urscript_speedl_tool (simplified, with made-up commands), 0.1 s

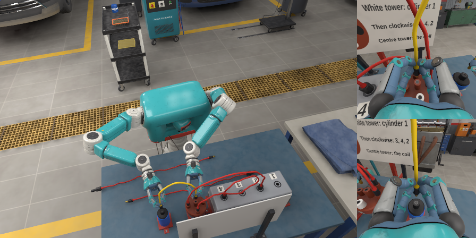R -144 1009 458, 42 17 -89, -70 69 -20, 10, tips 0 -9 119, 10 0 120, 0 15 122, -14 0 122. L 12 999 494, 4 20 -98, -71 -68 -17, 12, tips 0 10 120, 10 0 120, 0 -15 122, -14 0 122. Base. Camera 1213, -5 72 69, 100 6 0

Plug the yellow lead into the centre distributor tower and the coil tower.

right: speedl(in_tool([-0.020, 0.021, -0.008, 0.00, 0.00, 0.00]), a=5)
right: rq_move(255)
right: set_thumb([0.000, 0.000, 0.000])
right: set_index([0.000, 0.000, 0.000])
right: set_middle([0.000, 0.000, 0.000])
right: set_ring([0.000, 0.000, 0.000])
left: speedl(in_tool([-0.023, -0.018, 0.001, 0.00, 0.00, 0.00]), a=5)
left: rq_move(255)
left: set_thumb([0.000, 0.000, 0.000])
left: set_index([0.000, 0.000, 0.000])
left: set_middle([0.000, 0.000, 0.000])
left: set_ring([0.000, 0.000, 0.000])
set_base([0.000, 0.000, 0.00])
